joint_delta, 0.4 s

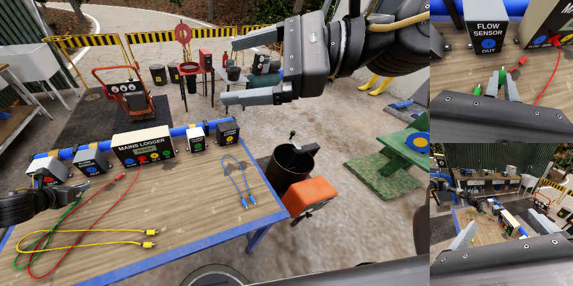R joints 102 45 -39 143 -63 1 -61, 390 -77 546, 41 87 -28, 87 -29 39, 110. L joints 9 77 -30 112 -27 -22 -96, 512 473 75, 70 -15 -70, -21 -98 0, 13. Torso joints 742. Base. Head -7 45. Camera 131 -10 640, 70 -9 -71, -13 -99 0

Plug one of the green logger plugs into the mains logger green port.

R499500500500500500499500 L658340460580290254658487 B500500500
